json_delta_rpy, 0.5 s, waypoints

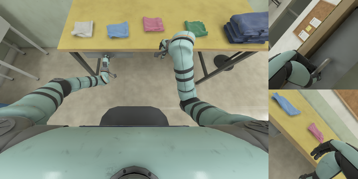R 490 -156 901, 9 0 -100, 100 -1 9, 50, tips 13 8 105, 18 71 105, 3 71 106. L 609 210 711, 86 -1 -50, -50 0 -86, 0, tips 13 -34 103, 18 -42 105, 5 -39 103. Base. Head 0 63. Camera 128 1 1323, 32 0 -95, 0 -100 0

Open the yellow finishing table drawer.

{"right": {"position": {"x": -0.6, "y": -0.8, "z": 0.2}, "grip": 0.63, "thumb": {"thumb_x": 0.1, "thumb_y": -0.3, "thumb_z": 0.0}, "index": {"index_x": 0.0, "index_y": -0.3, "index_z": 0.4}, "middle": {"middle_x": 0.0, "middle_y": 0.1, "middle_z": 0.0}}, "left": {"position": {"x": -12.0, "y": 0.0, "z": 2.0}, "rotation": {"roll": 0.1, "pitch": -0.1, "yaw": -0.1}, "thumb": {"thumb_x": 3.7, "thumb_y": -29.2, "thumb_z": -16.2}, "index": {"index_x": -3.4, "index_y": 22.9, "index_z": -12.9}, "middle": {"middle_x": -0.8, "middle_y": 6.3, "middle_z": -4.7}}, "base": {"forward": 0.2, "left": 0.1, "turn_left": 0.0}, "head": {"pan": 0.0, "tilt": -0.1}}
